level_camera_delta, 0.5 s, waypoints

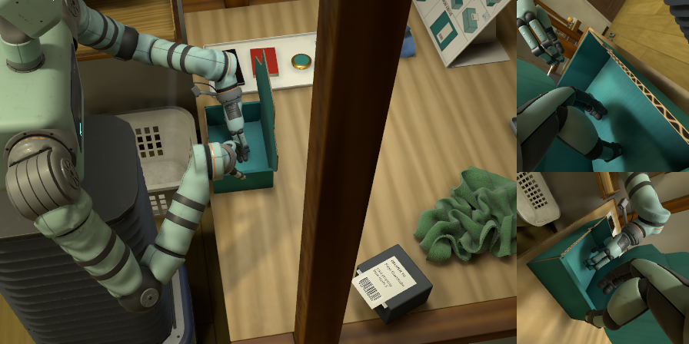R -54 1185 925, 44 89 7, -5 -5 100, 36, tips 11 16 104, 18 65 105, 4 64 105. L -63 1267 1076, 18 98 2, -27 2 96, 46, tips 9 -10 104, 17 -68 105, 4 -69 105. Base. Camera 2082, -1 79 61, 100 1 0

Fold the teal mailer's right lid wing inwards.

R527449447523516529512t501493500i500505499m500506500 L500509501499500500501t503500501i501499501m500501500 B500500500
